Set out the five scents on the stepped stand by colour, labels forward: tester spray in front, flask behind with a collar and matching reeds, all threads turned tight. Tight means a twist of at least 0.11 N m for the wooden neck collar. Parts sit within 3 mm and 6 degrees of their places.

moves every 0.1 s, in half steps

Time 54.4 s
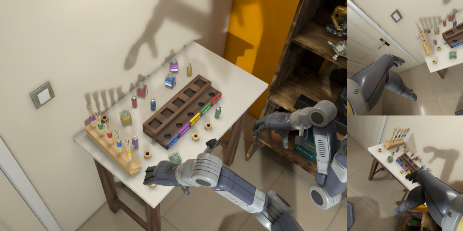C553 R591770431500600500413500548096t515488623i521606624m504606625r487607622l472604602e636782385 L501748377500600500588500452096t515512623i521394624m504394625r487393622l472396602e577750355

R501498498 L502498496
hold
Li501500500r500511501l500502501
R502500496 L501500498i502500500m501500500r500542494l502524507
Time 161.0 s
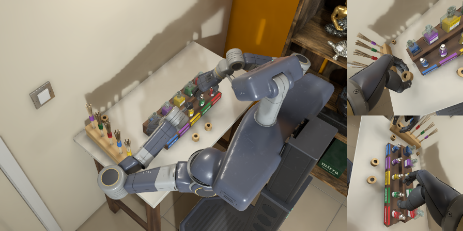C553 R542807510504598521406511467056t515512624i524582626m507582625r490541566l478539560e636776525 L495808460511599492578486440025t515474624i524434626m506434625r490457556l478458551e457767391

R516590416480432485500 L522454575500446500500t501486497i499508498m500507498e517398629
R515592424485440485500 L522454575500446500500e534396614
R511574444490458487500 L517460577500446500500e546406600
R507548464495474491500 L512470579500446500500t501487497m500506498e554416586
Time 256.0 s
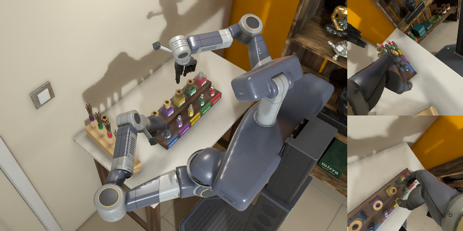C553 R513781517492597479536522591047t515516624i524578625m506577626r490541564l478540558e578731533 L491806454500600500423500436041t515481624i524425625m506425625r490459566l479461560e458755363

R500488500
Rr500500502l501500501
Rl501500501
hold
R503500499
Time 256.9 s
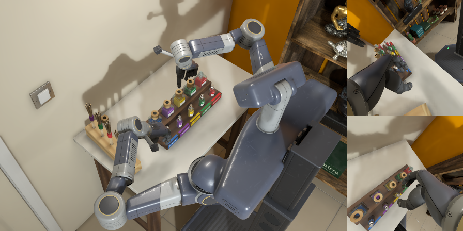C553 R515781507492597479536523590047t515516624i524578625m506577626r490541566l479539559e579731524 L492806444500600500423500436041t515481624i524425625m506425625r490459566l479461560e460755355

B463535500
B466532500
B473524499
B485513499
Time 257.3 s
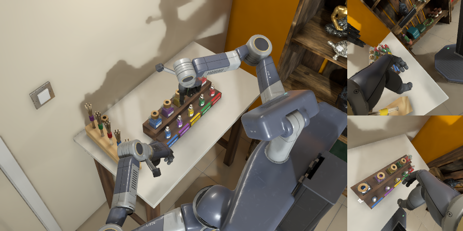C553 R517780485492598480536521591047t515516624i524578625m506577626r490541566l479539559e582731504 L494805423500600501423501436041t515481624i524425625m506425625r490459566l479461560e462756335

B497507500
B507513500
B513527499
B516538499
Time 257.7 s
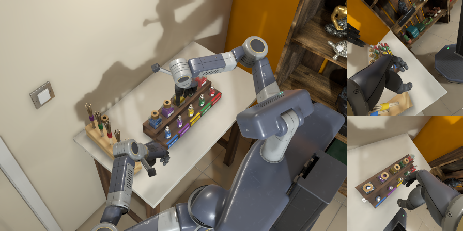C553 R510781485491597479536523590047t515516624i524578625m506577626r490541566l479539559e576731500 L488806422500600499423499437041t515481624i524425625m506425625r490459566l479461560e456756331

B515539499
B512531500
B506516500
hold
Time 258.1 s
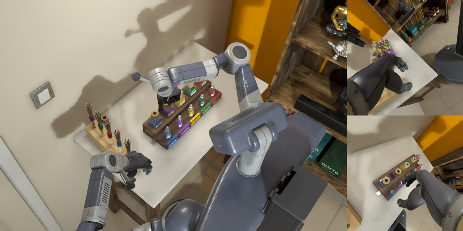C553 R497780476493598480537521591047t515516624i524578625m506577626r490541566l479539559e564731493 L474806413501600501423501436041t515481624i524425625m506425625r490459566l479461560e443755324

hold
hold
hold
hold
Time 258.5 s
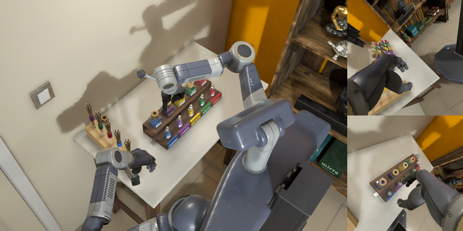C553 R499780478492597479536522590047t515516624i524578625m506577626r490541566l479539559e565731494 L477806415500600500423500437041t515481624i524425625m506425625r490459566l479461560e444755325

hold
hold
hold
hold
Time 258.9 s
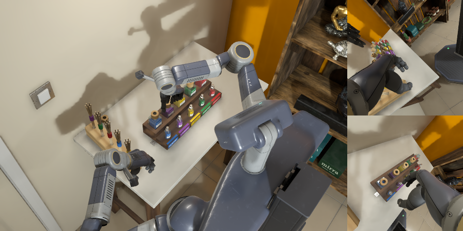C553 R499780478492598479536522590047t515516624i524578625m506577626r490541566l479539559e564731493 L477806415500600500423500437041t515481624i524425625m506425625r490459566l479461560e444756325

R489496504501498503500t500499500i500501500m500502500
R471496507505496504500t500496500i500504500m500505500
R448518515509494508500e473486486
R426544525512492514500e463494484
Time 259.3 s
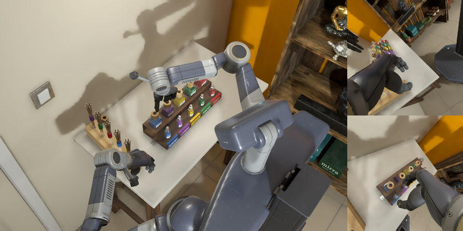C553 R490783481488598484532519593054t515512624i524581625m506582626r490541566l479539559e561730492 L476806415500600500423500437041t515481624i524425625m506425625r490459566l479461560e444756325

R413558530514490517500e453522488
R406566532516490518500e447542491
R403568533516488520500
R404568531515488522500
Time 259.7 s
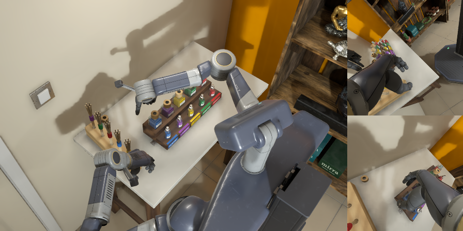C553 R468798488476597493522513597055t515512624i524582625m506582626r490541566l479539559e550737489 L476806415500600500423500437041t515481624i524425625m506425625r490459566l479461560e444755325

R404570531513488521500
R403570533513486521500
R405570533514486523500
R407570534512486523500e454554470
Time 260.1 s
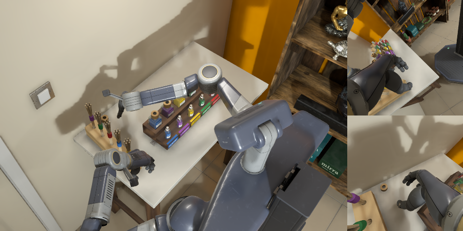C553 R446814496462593498510506599055t515512624i524582625m506582626r490541566l479539559e540750485 L476806415500600500423500437041t515481624i524425625m506425625r490459566l479461560e444755325

R410568531510486522500e451554462
R418564528511488520500e453560456
R443558521509492515500e467552460
R466548514504494511500e478538469
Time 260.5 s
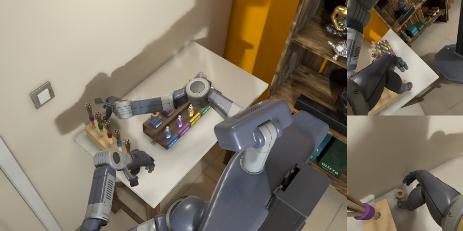C553 R429827502452588500502501600055t515512624i524582625m506582626r490541566l479539559e531761476 L476806415500600500423500437041t515481624i524425625m506425625r490459566l479461560e444755325

R486526507
R499508502501500503500
hold
hold
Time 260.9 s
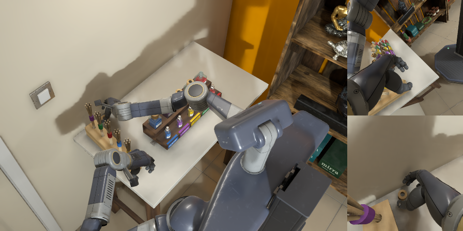C553 R428829502450587501501500600055t515512624i524582625m506582626r490541566l479539559e529764474 L476806415500600500423500437041t515481624i524425625m506425625r490459566l479461560e444755325

R503504499t500505500i500496500m500495500
R503512499t500513500i500488500m500488500
R503520499i500488500m500488500
R503526499t500511500i500488500m500488500
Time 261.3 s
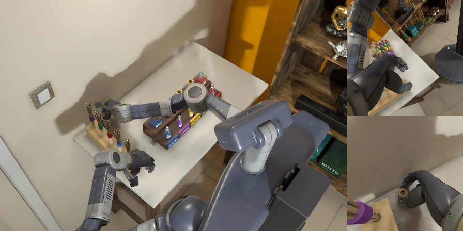C553 R428833502450587500501500600033t515523624i524570625m506571626r490541566l479539559e529765473 L476806415500600500423500437041t515481624i524425625m506425625r490459566l479461560e444755325

R503522499t501502499i499498499m500498499
R503514499t501507498i499496499m500496498r500500498l500500498
R503506499t501513496i499494498m500494497r500500497
Rt501515497i499492499m499492498l501500497
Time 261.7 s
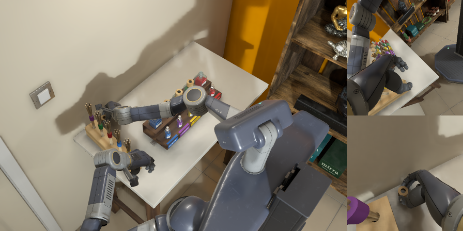C553 R428836502450587501501500600026t515526623i524568625m507567624r490541564l479539558e528768472 L476806415500600500423500437041t515481624i524425625m506425625r490459566l479461560e444755325

Ri499492498r500500497
Rt500511498i499493499m500495499r500500497l501501498
Rt500513497m500494498l500500498
Rt500514496i499492498r500500497l500500498
Rl500500498
